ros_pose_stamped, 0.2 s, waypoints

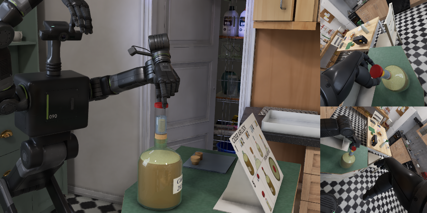R 364 -68 600, 0 0 -100, 100 0 0, 96, tips 15 -12 123, 21 106 124, 4 106 125, -13 107 122, -28 104 102. L 625 88 364, 0 0 -100, -89 45 0, 27, tips 15 -17 124, 15 -74 125, 7 -45 63, -10 -43 56, -22 -42 51. Base. Camera 1549 -791 627, -71 67 -21, 68 73 2
right_pose: {position: {x: 0.3641, y: -0.0678, z: 0.6000}, orientation: {x: -0.707, y: -0.708, z: 0.000, w: 0.001}}
right_gripper: {position: 0.0960}
right_thumb: {thumb_x: 0.0149, thumb_y: -0.0120, thumb_z: 0.1231}
right_index: {index_x: 0.0211, index_y: 0.1056, index_z: 0.1242}
right_middle: {middle_x: 0.0039, middle_y: 0.1063, middle_z: 0.1253}
right_ring: {ring_x: -0.0125, ring_y: 0.1067, ring_z: 0.1216}
right_little: {little_x: -0.0282, little_y: 0.1043, little_z: 0.1022}
left_pose: {position: {x: 0.6247, y: 0.0883, z: 0.3636}, orientation: {x: 0.525, y: -0.851, z: 0.000, w: 0.001}}
left_gripper: {position: 0.0272}
left_thumb: {thumb_x: 0.0146, thumb_y: -0.0169, thumb_z: 0.1242}
left_index: {index_x: 0.0149, index_y: -0.0737, index_z: 0.1252}
left_middle: {middle_x: 0.0066, middle_y: -0.0447, middle_z: 0.0627}
left_ring: {ring_x: -0.0101, ring_y: -0.0434, ring_z: 0.0557}
left_little: {little_x: -0.0219, little_y: -0.0417, little_z: 0.0513}
base: {forward: 0.0000, left: 0.0000, turn_left: 0.000}

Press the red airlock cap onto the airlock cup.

right_pose: {position: {x: 0.3643, y: -0.0666, z: 0.6001}, orientation: {x: -0.707, y: -0.708, z: 0.000, w: 0.000}}
left_pose: {position: {x: 0.6257, y: 0.0864, z: 0.3472}, orientation: {x: 0.523, y: -0.852, z: 0.001, w: 0.001}}
left_gripper: {position: 0.0121}
left_thumb: {thumb_x: 0.0159, thumb_y: -0.0290, thumb_z: 0.1223}
left_index: {index_x: 0.0162, index_y: -0.0624, index_z: 0.1231}
left_middle: {middle_x: 0.0066, middle_y: -0.0447, middle_z: 0.0626}
left_ring: {ring_x: -0.0102, ring_y: -0.0437, ring_z: 0.0554}
left_little: {little_x: -0.0212, little_y: -0.0408, little_z: 0.0522}
base: {forward: 0.0001, left: -0.0001, turn_left: 0.000}
